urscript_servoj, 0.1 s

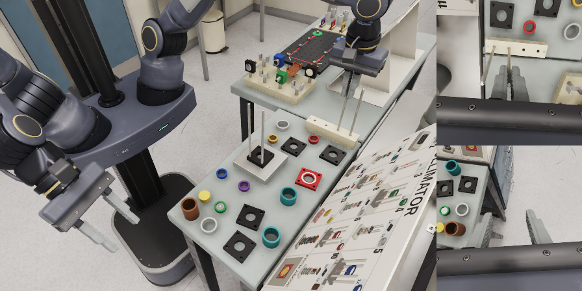R joints -16 14 -23 117 22 13 129, 510 -216 177, 60 22 -77, 35 -94 0, 48. L joints 7 41 -13 57 -11 76 82, 576 395 167, 0 0 -100, -99 -12 0, 5. Torso joints 585. Base. Camera 834 -220 630, -56 41 -72, 67 74 -9
servoj([-0.2751, 0.2417, -0.3934, 2.0477, 0.3823, 0.2303, 2.2459]) # right
rq_move(145) # right
servoj([0.1308, 0.7174, -0.2272, 1.0034, -0.1941, 1.3291, 1.4327]) # left
rq_move(243) # left
set_torso([0.585])
set_base([0.000, 0.000, 0.0000])

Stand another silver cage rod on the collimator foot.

servoj([0.1228, 0.7066, -0.2281, 0.9771, -0.1932, 1.3681, 1.4308]) # left
rq_move(250) # left
set_base([0.000, 0.000, -0.0004])
